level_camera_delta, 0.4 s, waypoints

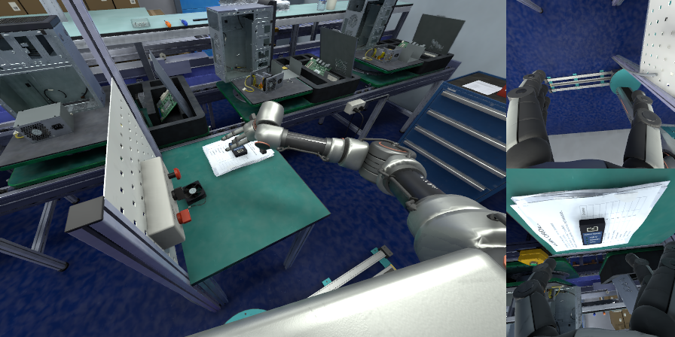R -25 502 624, -34 79 52, -87 -6 -48, 109, tips 0 -65 145, 23 102 129, 0 62 147, -23 102 129. L -595 181 156, 0 100 0, 97 0 24, 126, tips 0 76 145, 23 -74 147, 0 -74 147, -23 -74 147. Base. Head -14 48. Camera 647, 0 74 67, 100 0 0

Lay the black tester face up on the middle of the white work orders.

done
